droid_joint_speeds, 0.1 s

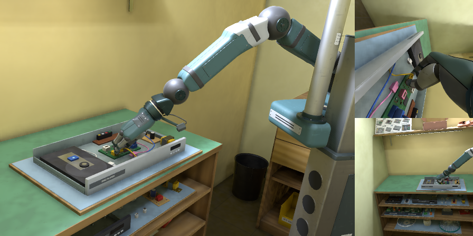R joints -93 56 77 -1 -46, 39 738 46, 42 33 -85, -61 79 1, 4, tips 15 33 124, 16 60 125, 6 44 68. Torso joints 618. Base. Camera -882 891 490, 89 -31 -33, -29 -95 10

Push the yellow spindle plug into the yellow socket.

[0.01, 0.01, -0.06, 0.02, 0.00, 1.00, 0.000, 0.000, 0.000, 0.000, 0.000, 0.000, 0.000, 0.000, 0.000, 0.000, 0.000, 0.000, 0.00]
